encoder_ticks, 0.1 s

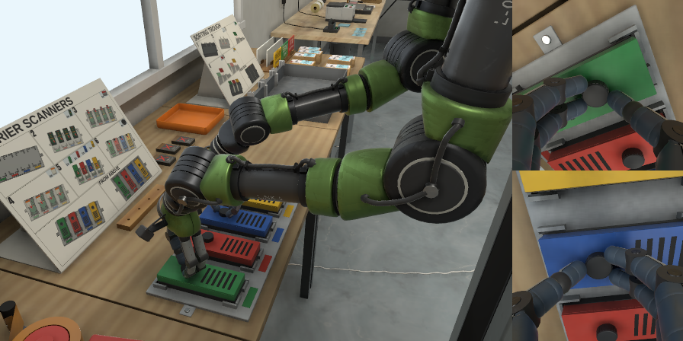R joints -27 4 74 -23 -45 -142, 496 -42 55, -3 0 -100, -100 0 3, 18, tips 0 -19 146, 12 15 148, -12 17 147. L joints -6 -1 80 22 -46 143, 494 148 55, -3 1 -100, 85 -53 -3, 17, tips 0 17 146, 12 -18 147, -12 -16 147. Torso joints 816. Base. Camera 173 670 623, 28 -81 -52, -95 -32 0
1742,2098,2889,1786,1531,434,18,0,-19,146,12,15,148,-12,17,147,1979,2037,2958,2303,1527,3677,17,0,17,146,12,-18,147,-12,-16,147,816,0,0,2048

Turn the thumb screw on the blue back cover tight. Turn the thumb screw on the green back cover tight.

1742,2098,2889,1786,1532,435,1,0,-12,143,12,11,145,-12,11,145,1979,2037,2958,2303,1527,3677,0,0,10,143,12,-10,144,-12,-10,144,816,0,0,2048
